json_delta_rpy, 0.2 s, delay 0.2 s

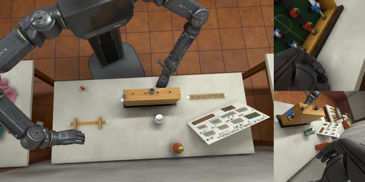R 504 -321 995, 34 -1 -94, 2 100 0, 50, tips 12 8 104, 18 70 106, 4 71 106, -11 71 102, -23 73 92. L 351 209 659, 0 0 -100, -65 76 0, 20, tips 13 -22 105, 18 -54 106, 3 -54 105, -11 -53 102, -23 -61 92. Base. Camera 597 -49 1946, -20 8 -98, 39 92 0

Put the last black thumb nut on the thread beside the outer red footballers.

{"left": {"grip": 0.00, "index": {"index_x": 0.1, "index_y": -1.2, "index_z": -0.7}, "middle": {"middle_x": -0.1, "middle_y": -1.6, "middle_z": 0.3}, "ring": {"ring_x": 0.0, "ring_y": 1.8, "ring_z": 0.0}, "little": {"little_x": -0.1, "little_y": 4.6, "little_z": 0.0}}}
